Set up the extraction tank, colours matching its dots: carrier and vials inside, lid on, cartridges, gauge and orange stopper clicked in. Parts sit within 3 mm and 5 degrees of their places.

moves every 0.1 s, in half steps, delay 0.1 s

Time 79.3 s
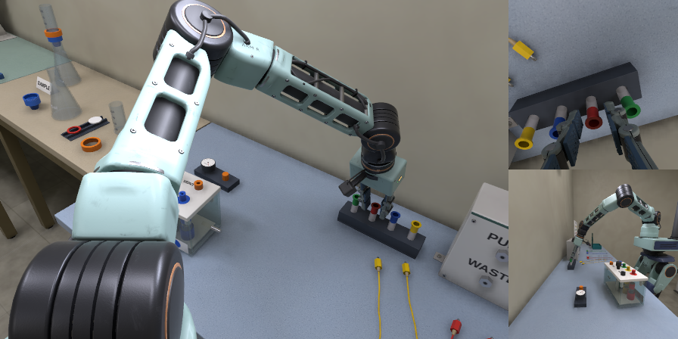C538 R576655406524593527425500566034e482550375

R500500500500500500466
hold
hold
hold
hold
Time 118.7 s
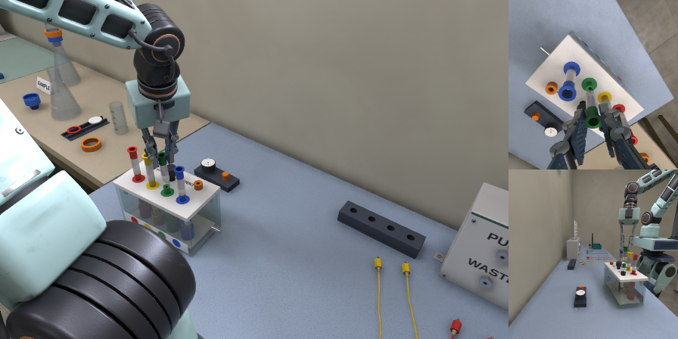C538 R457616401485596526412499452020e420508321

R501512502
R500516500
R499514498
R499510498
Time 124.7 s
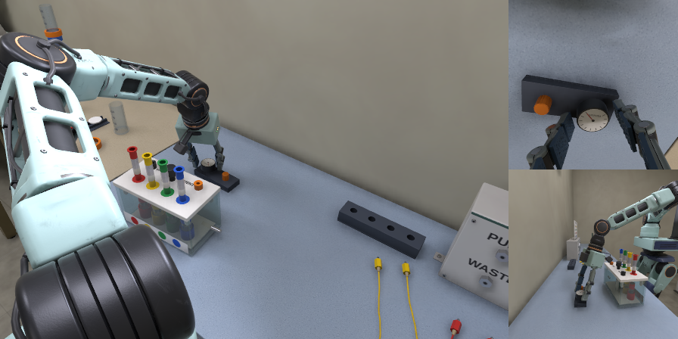C538 R472662456505595532401500516058e428558365

hold
hold
hold
hold
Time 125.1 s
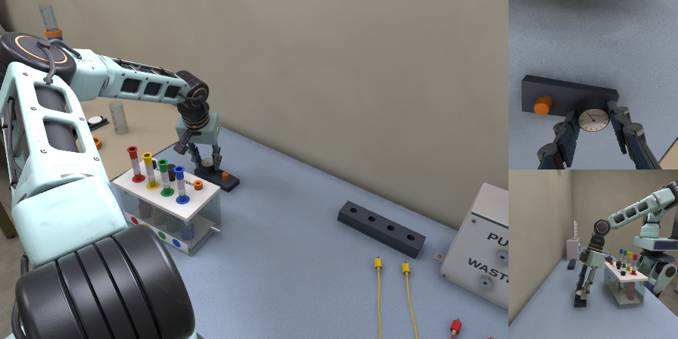C538 R472662456505595532401500516041e428558365

hold
hold
hold
R500492500
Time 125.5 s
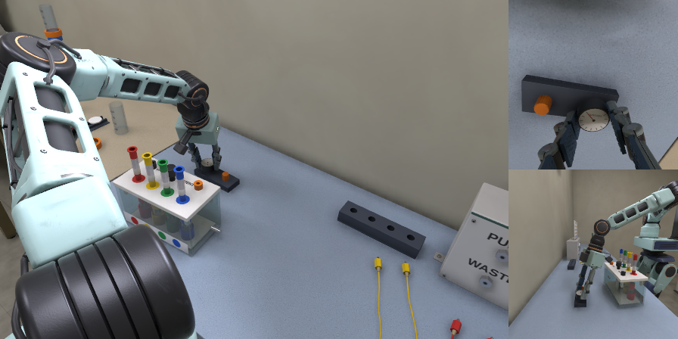C538 R472662456505595532401500516040e428558365

R500476500
R497460499
R496450493
R486440483500498500500
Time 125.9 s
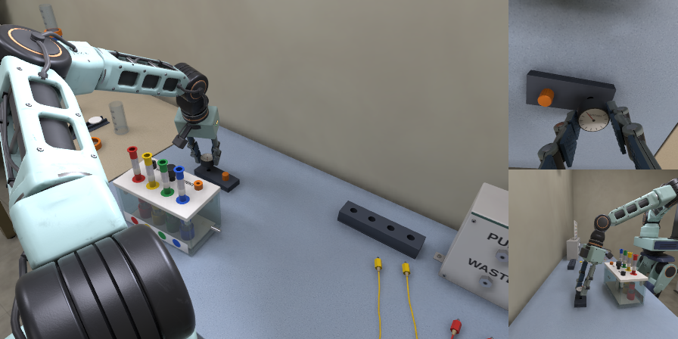C538 R472656456505595532401500516040e428555364

R473432468500496500500
R461428456498494501500
R454432445498494501500
R450436442
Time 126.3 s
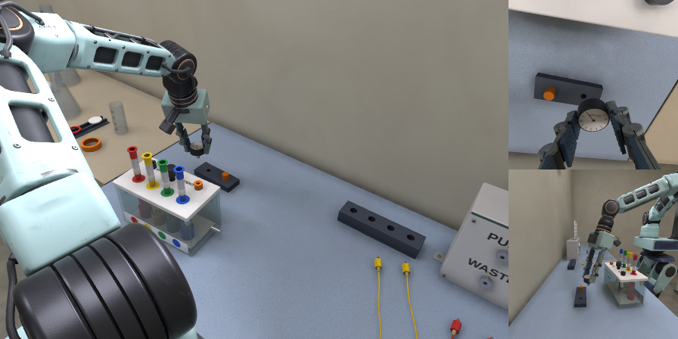C538 R465641448504594533401499513040e423544357

R448440441497496499500
R445442440497494499500
R445446438498494501500
R444450436498496501500
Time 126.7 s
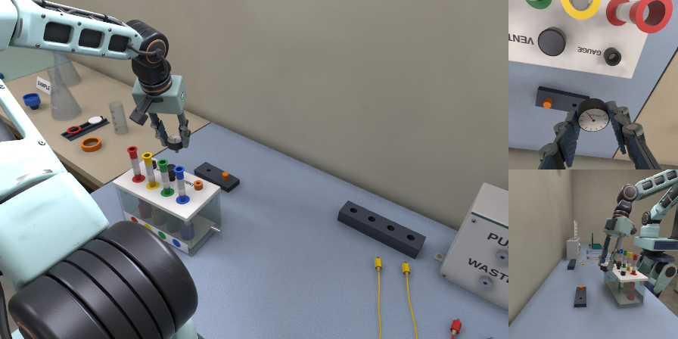C538 R454628435503594533400500509040e414532342

R445456438500496500500
R455478449500496500500
R474506470
R490520488497498499500
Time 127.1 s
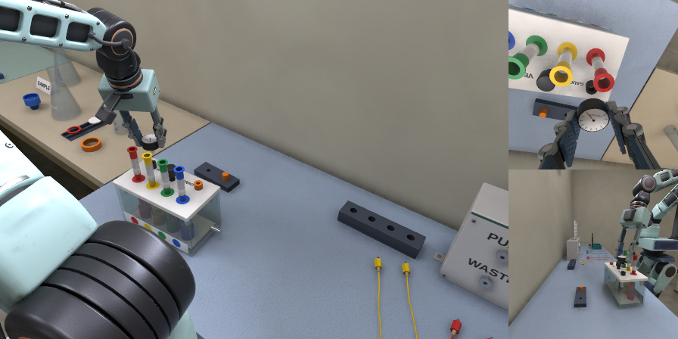C538 R444621423502594533400500506040e409524327

hold
hold
R500500500
hold
R500502500
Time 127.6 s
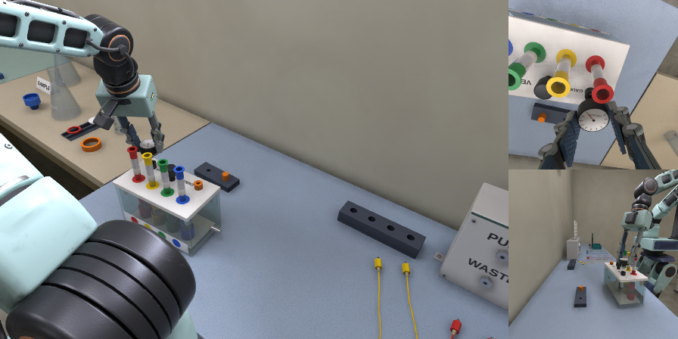C538 R443623423502595532400500506040e408524326

R500504500
R500508500
R500510500502500499500
R500510500
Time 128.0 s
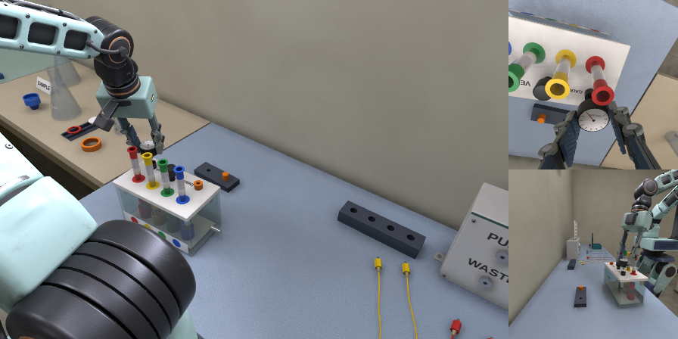C538 R443625423502595532400500506040e408525326

R499510498
R499512498
R500512500e495512504
R500510500
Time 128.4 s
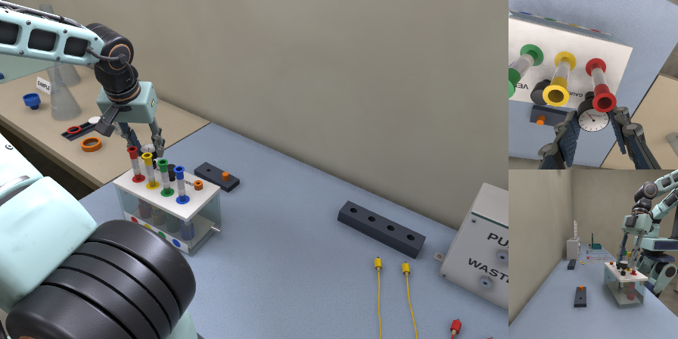C538 R443627422502594533400500506040e407525327

R500510500
R500512500
R499512498
R499510498
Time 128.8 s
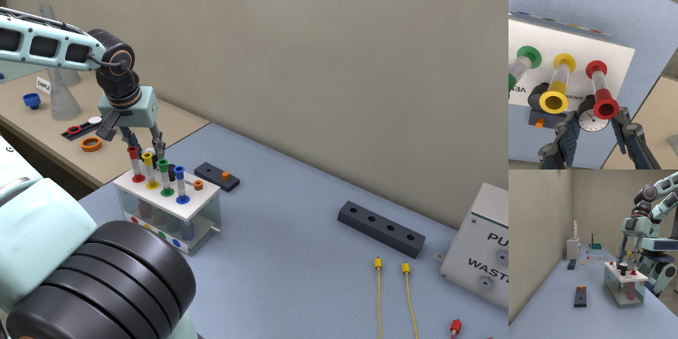C538 R443629423502594533400500506040e407527327

R499514498
R499518496
R499522496
R499526496
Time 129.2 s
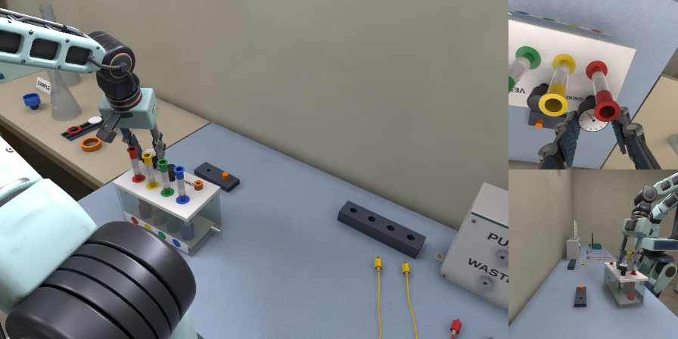C538 R443630423502594534400500506040e407527327

R499532496
R499534496
hold
R498532494
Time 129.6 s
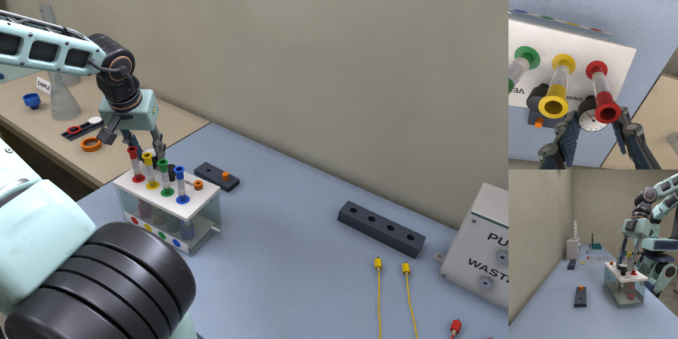C538 R443630423502594535400500506040e407527327

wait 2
R499524496
R499514496
R499506498
R499498498
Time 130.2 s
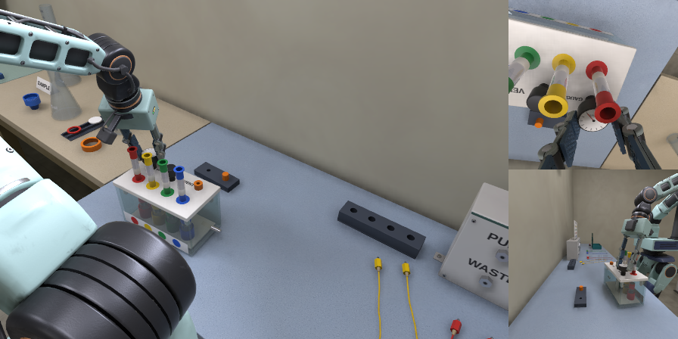C538 R443630423502594535400500506040e407527327

hold
hold
hold
R499500498498500501510
hold
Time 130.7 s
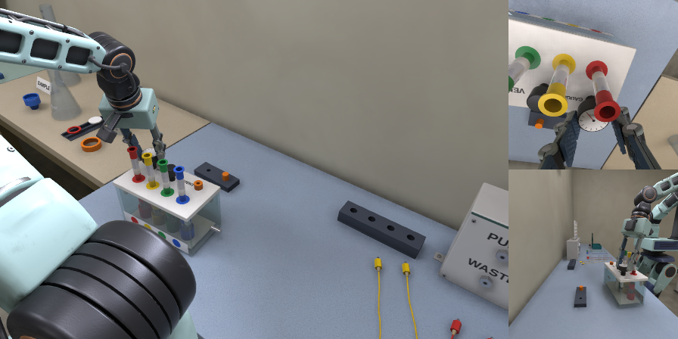C538 R443630423502594534400500506040e407527327

hold
hold
R500498500
R499484498502500499500
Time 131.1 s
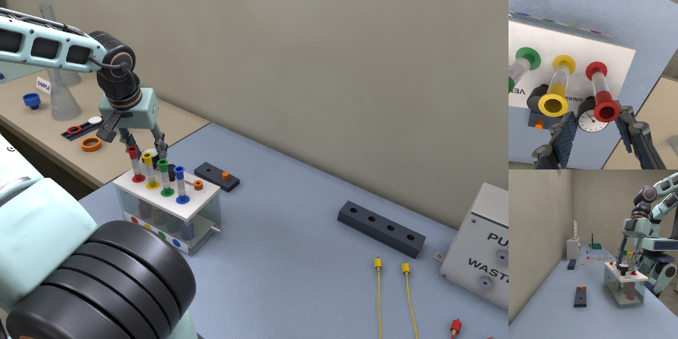C538 R443630422502594533400500506050e407527328

R503468497504500501500
R524462503
R545468515500500500485
R566490530496500499500
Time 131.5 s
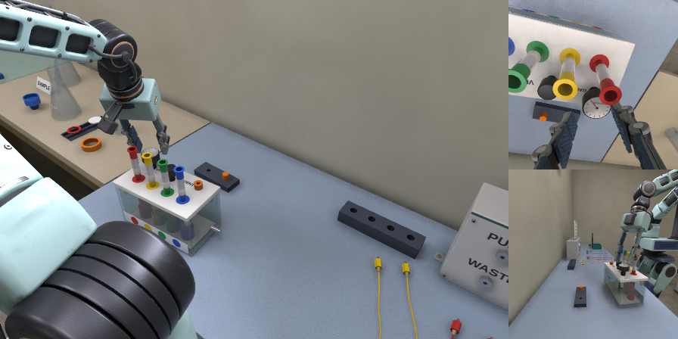C538 R447623423502594535400500506050e408524326

R580512540494500500500
R585528543494500502500
R585534543496502501500
R578538543496502499500
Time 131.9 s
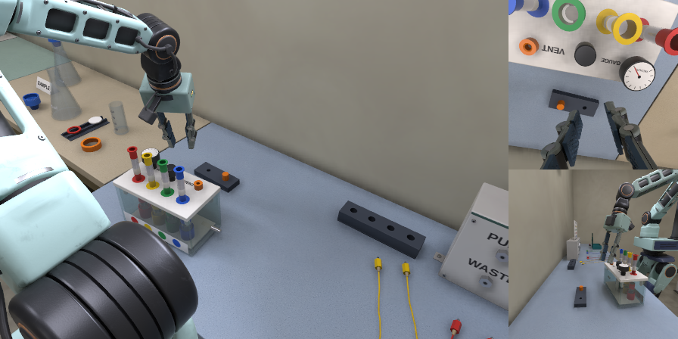C538 R463626431501595531400499506035e417526340

R576544543496500499500
R569554541496500501500
R562564537496500501500
R545572530496500499500
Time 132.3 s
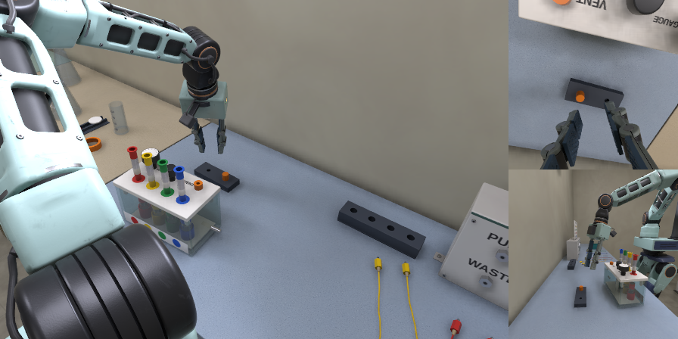C538 R479637440501596527400499507035e428534355

R530574522
R515562514500502500500
R506546506500500500500
R501524502500500500500
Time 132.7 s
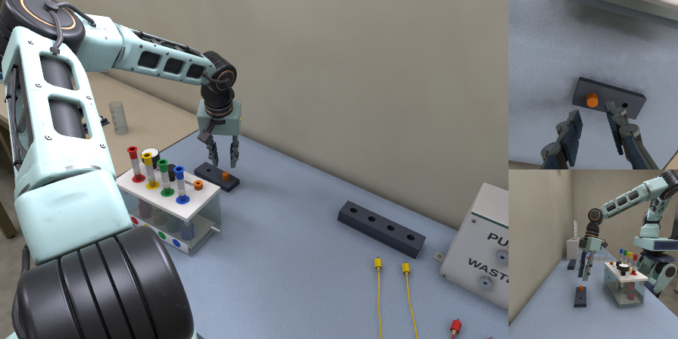C538 R485652444501597524400499507035e435545365

hold
hold
hold
hold
R499512503
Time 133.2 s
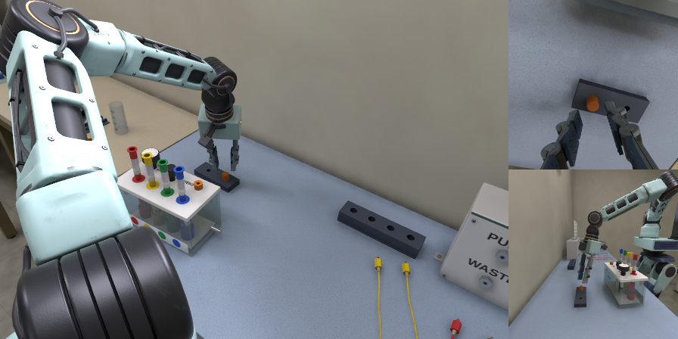C538 R485653445501597524400500507035e435547366

R499526504
R500536506
R502536506
R502532506
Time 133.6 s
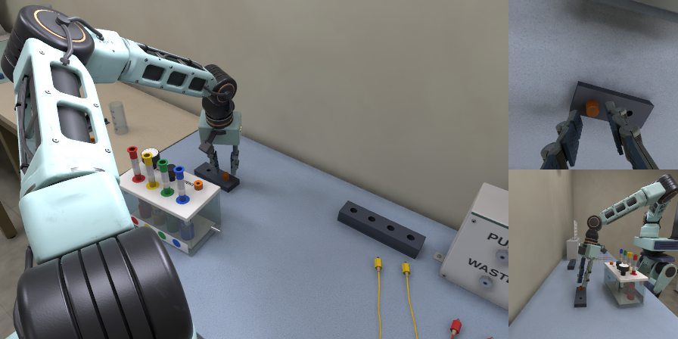C538 R485659445501597524400500507035e436550367

R499522504
R500512500
R500504500
hold
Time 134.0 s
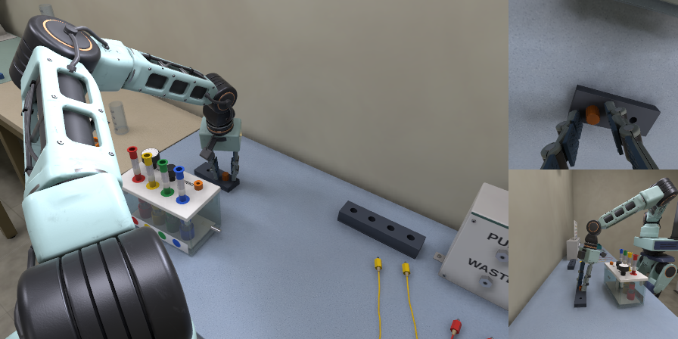C538 R485663446501597524400500507035e437554368

hold
R500500500500500500465
hold
hold
hold
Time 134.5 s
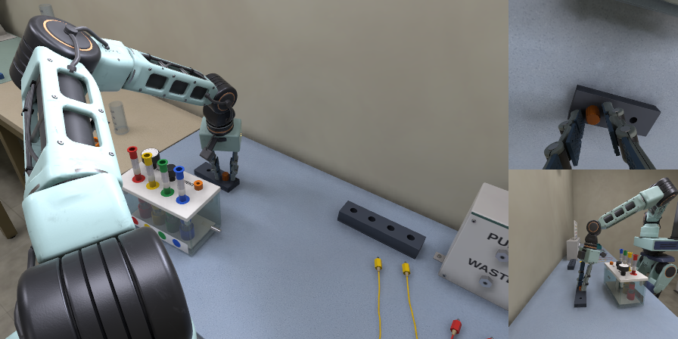C538 R485663446501597524400499507024e437554368

hold
hold
hold
hold
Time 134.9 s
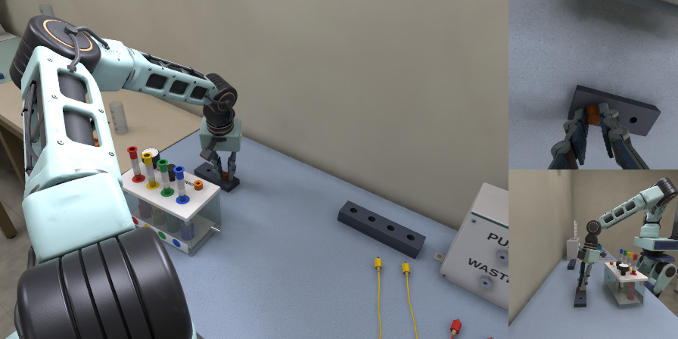C538 R485663446501597524400499507018e437554368

R500492500
R500476500
R499460498
R498452492
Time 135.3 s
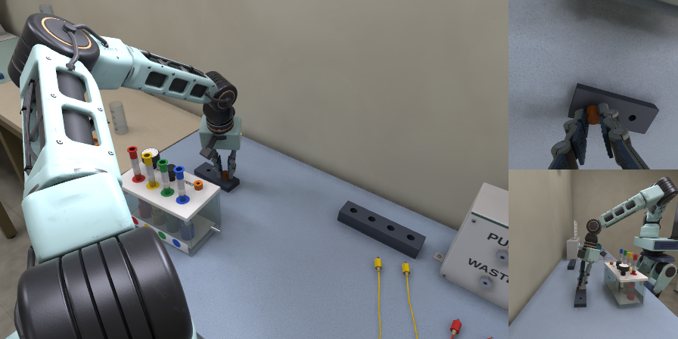C538 R485661446501597524400499507018e436552368

R493442479500502500500
R487432460500504500500
R485428444497504499500
R482432434497504499500
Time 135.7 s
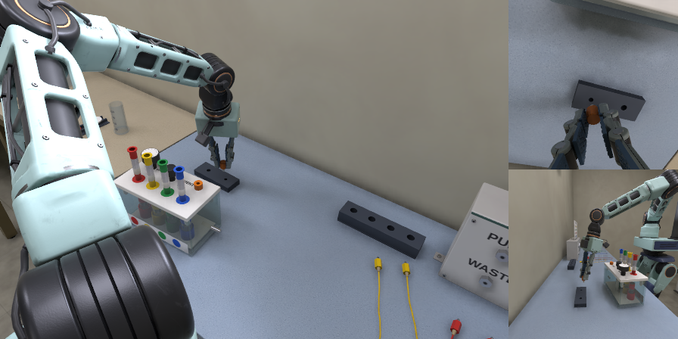C538 R484648442502597525400499509018e432543363

R477436427498506501500
R476440424498506501500e459444435
R477444421
R477446419497504499500
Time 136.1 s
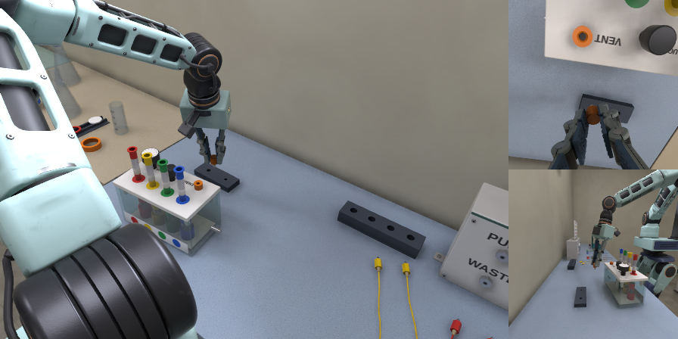C538 R480634427503597525401500512018e424529350

R477450421497506499500
R478456423
R482478436498504501500
R489506459
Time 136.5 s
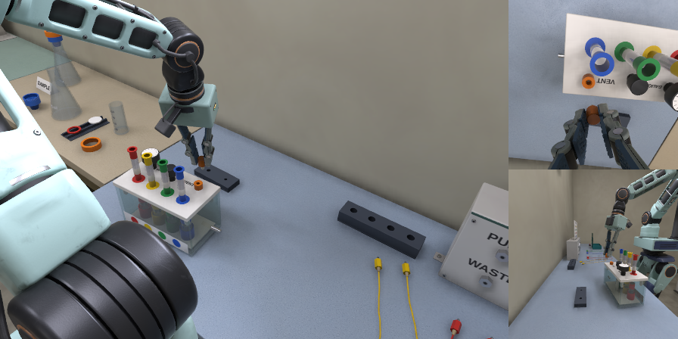C538 R475623410504597525401500515018e418518334

R495520485
hold
hold
hold
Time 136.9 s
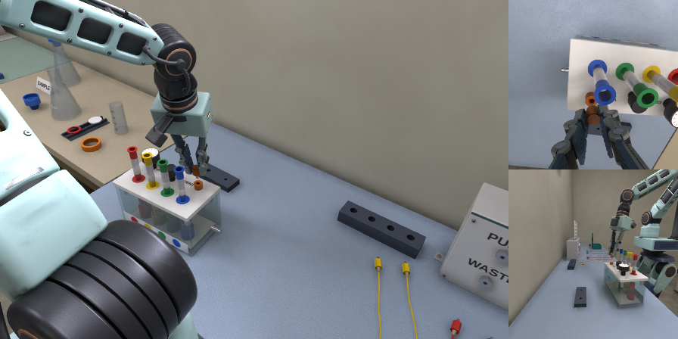C538 R473625405504597524401500517018e417517330

R500506500
R500510500
R500512500
R500512500498500501500
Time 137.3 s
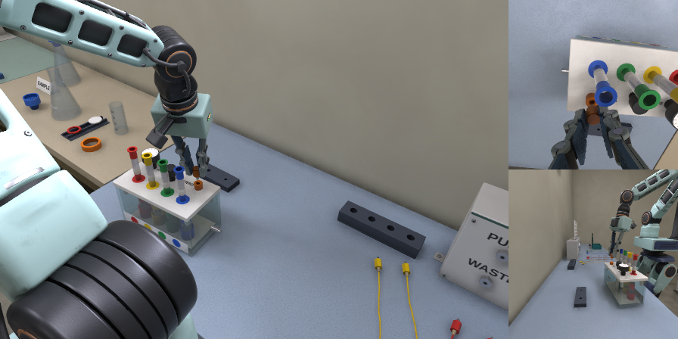C538 R473626405504597524401500517018e417517331

R500512500
R498512501
R500512500
R500512500
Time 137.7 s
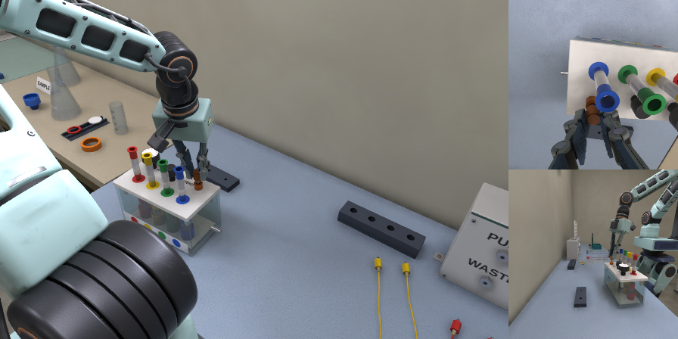C538 R473628405504597523401500517018e417518332

R500512500
R500512500
R499512498
R499512498
